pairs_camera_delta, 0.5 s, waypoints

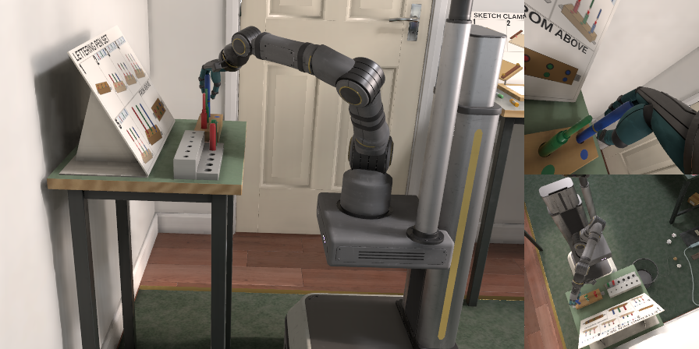R -145 -225 1572, -19 82 53, -61 -53 60, 23, tips 11 22 104, 18 56 105, 3 58 106. Base. Camera 472, 4 -93 -37

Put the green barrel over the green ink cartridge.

position x=-1 y=-16 z=-6 rotation rx=+0.0 ry=-0.3 rz=-0.1 grip=-1 thumb thumb_x=+1 thumb_y=+0 thumb_z=+0 index index_x=+0 index_y=+0 index_z=+0 middle middle_x=+0 middle_y=+0 middle_z=+0
